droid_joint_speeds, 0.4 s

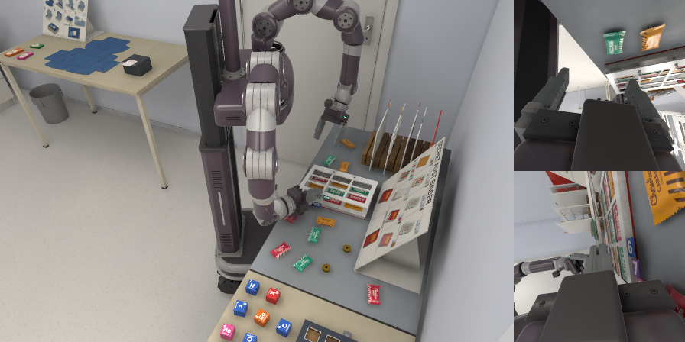R joints 93 93 34 72 -124 -70 69, 231 -269 57, 81 57 -15, -7 -16 -99, 3. L joints -12 54 44 83 67 40 -20, 286 5 85, -37 -52 -77, 63 -75 21, 94. Torso joints 828. Base. Camera 100 -1232 1016, -6 75 -66, 100 4 -5

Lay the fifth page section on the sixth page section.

[0.00, -0.01, 0.00, 0.01, 0.00, 0.01, 0.00, 0.57, 0.00, 0.00, 0.00, 0.00, 0.00, 0.00, 0.00, 0.00, 0.000, 0.000, 0.000, 0.000]
